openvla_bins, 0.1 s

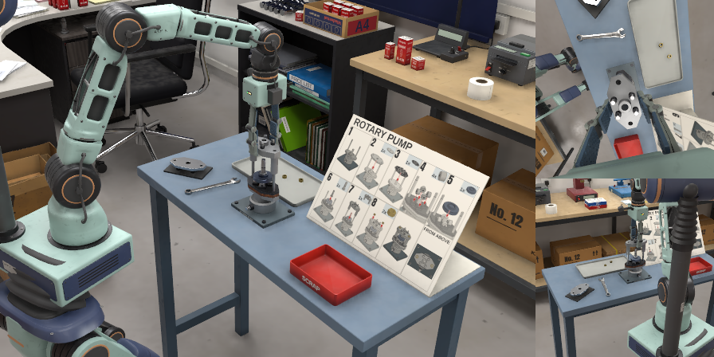R -10 -90 1746, -2 87 50, 78 -30 55, 53. Base. Camera 981, 2 -87 -49

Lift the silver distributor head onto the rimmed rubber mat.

130 116 127 128 128 128 77 128 128 128
